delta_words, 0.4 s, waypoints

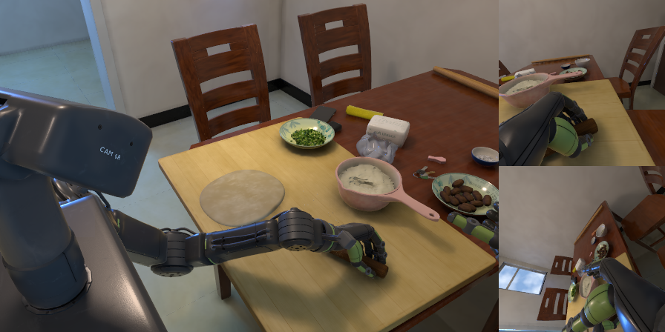R 323 405 432, -47 -7 88, 82 32 47, 96, tips 15 -12 123, 21 106 124, 4 106 125, -13 107 122, -28 104 102. L 255 683 579, 52 83 -21, -66 23 -72, 22, tips 17 -27 124, 20 -64 125, 4 -64 125, -13 -61 122, -27 -61 109. Camera 1498, -1 58 81, 100 2 0

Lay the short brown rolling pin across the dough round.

R right 0 tipaway 0 L left 8 up 47 away 12 ccw 3 tipleft 1 close 15t500468487i500518494m501509496r500505499l500501499
